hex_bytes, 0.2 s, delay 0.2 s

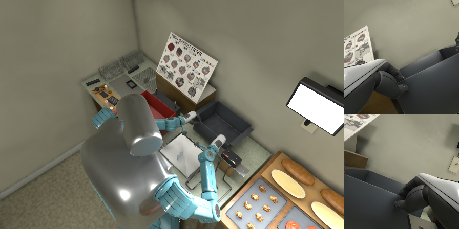R 278 1194 756, 19 77 61, 74 -52 43, 0, tips 16 37 125, 21 54 125, 4 52 126. L 161 1195 888, 57 80 18, -54 53 -66, 0, tips 16 -41 123, 21 -53 125, 5 -53 125. Base. Camera 2139, -1 78 62, 100 1 0

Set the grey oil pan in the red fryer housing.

800800800800800800FFF80181E7F18027E97EE8097E87E88087F47FA800800800FFF800800800800800800800800800800800800
